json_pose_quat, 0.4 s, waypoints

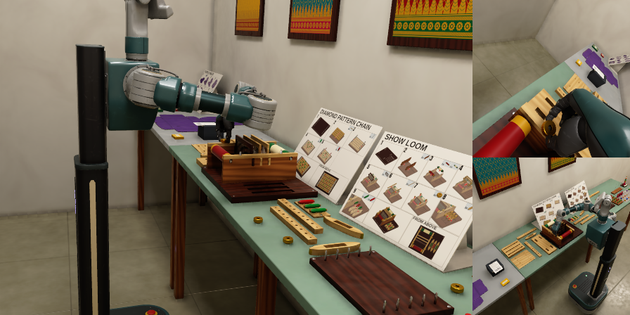R 413 160 939, -1 0 -100, -26 96 0, 9, tips 5 30 124, 19 63 126, 6 44 69, -10 42 62, -22 40 56. Base. Camera -182 -1612 1348, 33 91 -25, 94 -33 5
{"arm": {"position": [0.413, 0.160, 0.939], "rotation": [0.004, 0.133, -0.991, 0.000], "gripper": 0.009, "thumb": [0.005, 0.030, 0.124], "index": [0.019, 0.063, 0.126], "middle": [0.006, 0.044, 0.069], "ring": [-0.010, 0.042, 0.062], "little": [-0.022, 0.040, 0.056]}, "base": [0.000, 0.000, 0.000]}

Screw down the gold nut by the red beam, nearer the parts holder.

{"arm": {"position": [0.415, 0.160, 0.940], "rotation": [0.002, 0.129, -0.992, 0.000], "gripper": 0.012, "thumb": [0.017, 0.026, 0.124], "index": [0.015, 0.067, 0.126], "ring": [-0.010, 0.042, 0.061], "little": [-0.022, 0.040, 0.055]}}
